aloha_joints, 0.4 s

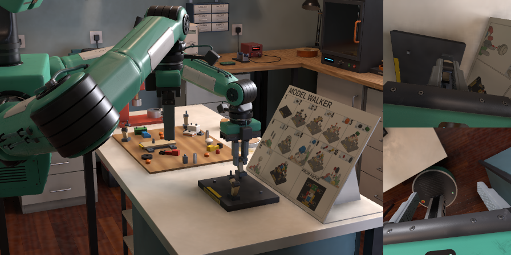R joints 133 65 -100 125 -59 103 -110, 398 -299 1110, 0 0 -100, -14 -99 0, 110. L joints 99 21 -108 78 102 -77 -25, 676 88 872, 0 0 -100, 98 18 0, 17. Torso joints 545. Base. Camera 215 -1369 1425, 20 94 -28, 98 -21 -1
[1.732, 0.362, -1.890, 1.364, 1.775, -1.344, -0.436, 0.15, 2.317, 1.143, -1.754, 2.185, -1.030, 1.793, -1.924, 1.00, 0.545, 0.000, 0.000, 0.000]

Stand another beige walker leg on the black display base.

[1.724, 0.364, -1.892, 1.370, 1.768, -1.337, -0.430, 0.00, 2.317, 1.143, -1.754, 2.185, -1.030, 1.793, -1.924, 1.00, 0.545, 0.000, 0.000, 0.000]
